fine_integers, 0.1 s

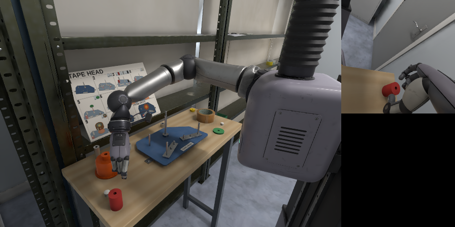R 413 96 996, 0 -1 -100, -48 88 -1, 24, tips 14 14 91, 14 64 91, 6 36 62, -9 34 55. Base. Camera 148 439 1370, 33 -85 -41, -93 -37 2
41327,9586,99582,7698,-30412,194,2410,1354,1364,9075,1377,6450,9116,550,3619,6245,-862,3406,5521,0,0,0

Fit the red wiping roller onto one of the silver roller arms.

42349,13647,99118,7069,-30629,131,2465,1368,1396,9091,1377,6497,9120,552,3619,6200,-862,3352,5439,-5,-3,0
